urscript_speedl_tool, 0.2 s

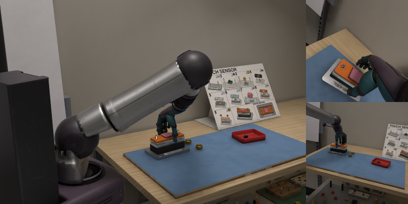R 51 489 1296, 2 100 0, -58 1 82, 77, tips 16 1 125, 21 93 126, 4 93 125, -12 95 121, -27 94 107. Base. Camera 571, 0 26 96, 100 1 0

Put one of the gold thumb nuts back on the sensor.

speedl(in_tool([-0.084, 0.008, -0.063, -0.02, 0.00, -0.27]), a=5)
rq_move(54)
set_thumb([0.000, 0.000, 0.000])
set_index([-0.004, -0.006, 0.001])
set_middle([0.000, 0.000, 0.000])
set_ring([0.000, -0.006, 0.000])
set_little([0.000, 0.000, 0.000])
set_base([0.000, 0.000, 0.00])
